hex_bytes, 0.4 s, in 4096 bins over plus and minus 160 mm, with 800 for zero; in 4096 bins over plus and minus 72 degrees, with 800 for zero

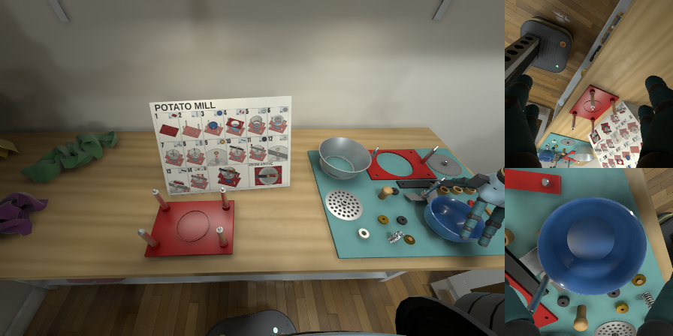R 571 479 261, 0 100 0, -48 0 -88, 112, tips 19 -94 113, 19 94 113, -19 94 113, -19 -94 113. L -498 251 38, 20 97 12, -51 0 86, 112, tips 19 66 131, 19 -66 131, -19 -66 131, -19 66 131. Base. Camera 1413, 0 76 65, 100 0 0

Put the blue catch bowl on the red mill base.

81482094D80080080E00080087184880079984480079984380088184D800800800800800800000800800800800800800800800800800800800800800800
